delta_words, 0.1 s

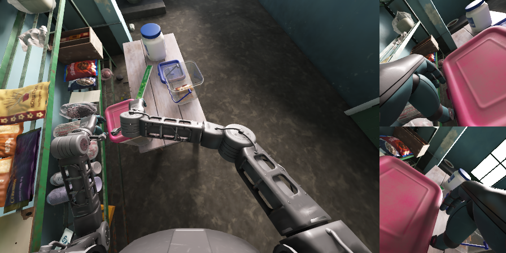R -243 572 294, 0 98 19, -31 -18 93, 54, tips 15 12 124, 21 81 125, 4 81 125, -12 82 122. L -423 586 223, -3 99 16, 40 16 -90, 54, tips 16 -12 125, 22 -82 125, 4 -81 125, -12 -82 122. Base. Head 0 69. Camera 1311, 0 93 36, 100 0 0

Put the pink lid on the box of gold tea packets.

R left 3 down 14 near 3 tipnear 1 ccw 1 open 1t501500501i502500500m500500500r500500500 L right 4 down 13 cw 1 close 1t504499500i502500501m500500500r500500500 B500500500
